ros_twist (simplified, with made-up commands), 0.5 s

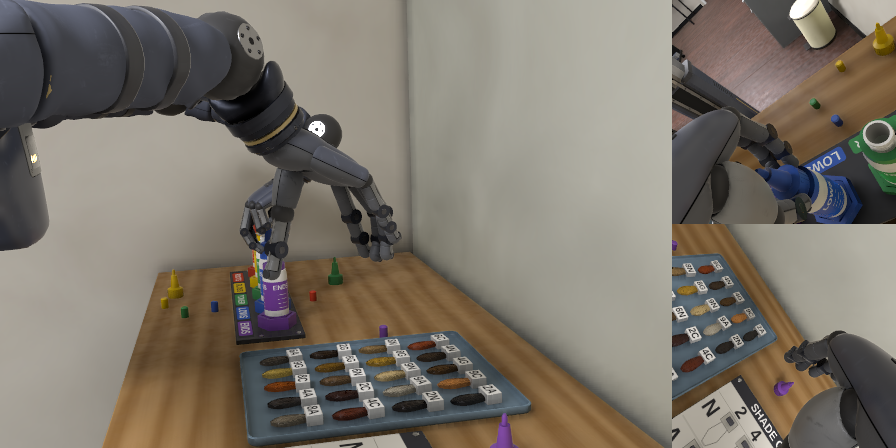R 406 -315 238, 0 0 -100, 95 30 0, 96, tips 15 -12 123, 21 106 124, 4 106 125, -13 107 122, -28 104 102. L 485 266 133, 0 0 -100, 99 -10 0, 23, tips 20 -27 124, 24 -66 126, 5 -65 125, -10 -43 56, -22 -42 51. Base. Camera 203 -969 395, 31 93 -18, 94 -32 -5

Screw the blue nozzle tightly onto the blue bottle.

right_twist: {linear: {x: 0.000, y: 0.000, z: 0.000}, angular: {x: 0.00, y: 0.00, z: 0.00}}
right_gripper: {position: 0.096}
right_thumb: {thumb_x: 0.000, thumb_y: 0.000, thumb_z: 0.000}
right_index: {index_x: 0.000, index_y: 0.000, index_z: 0.000}
right_middle: {middle_x: 0.000, middle_y: 0.000, middle_z: 0.000}
right_ring: {ring_x: 0.000, ring_y: 0.000, ring_z: 0.000}
right_little: {little_x: 0.000, little_y: 0.000, little_z: 0.000}
left_twist: {linear: {x: -0.002, y: -0.008, z: 0.037}, angular: {x: 0.00, y: 0.00, z: 0.14}}
left_gripper: {position: 0.046}
left_thumb: {thumb_x: 0.000, thumb_y: 0.032, thumb_z: 0.002}
left_index: {index_x: 0.001, index_y: -0.030, index_z: 0.001}
left_middle: {middle_x: 0.000, middle_y: -0.029, middle_z: 0.002}
left_ring: {ring_x: 0.000, ring_y: 0.001, ring_z: 0.006}
left_little: {little_x: -0.001, little_y: 0.003, little_z: 0.006}
cmd_vel: {linear: {x: 0.000, y: 0.000}, angular: {z: 0.000}}
